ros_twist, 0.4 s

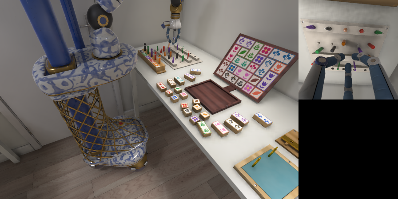R 542 121 911, 0 1 -100, 42 91 0, 21, tips 0 -19 146, 16 9 147, -16 9 146. Base. Camera -57 -796 1312, 31 69 -65, 91 -42 -2

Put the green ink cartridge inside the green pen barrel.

twist: {linear: {x: 0.140, y: -0.072, z: -0.022}, angular: {x: 0.00, y: 0.00, z: -0.16}}
gripper: {position: 0.021}
thumb: {thumb_x: 0.000, thumb_y: 0.000, thumb_z: 0.000}
index: {index_x: 0.000, index_y: 0.000, index_z: 0.000}
middle: {middle_x: 0.000, middle_y: 0.000, middle_z: 0.000}
cmd_vel: {linear: {x: 0.000, y: 0.000}, angular: {z: 0.000}}
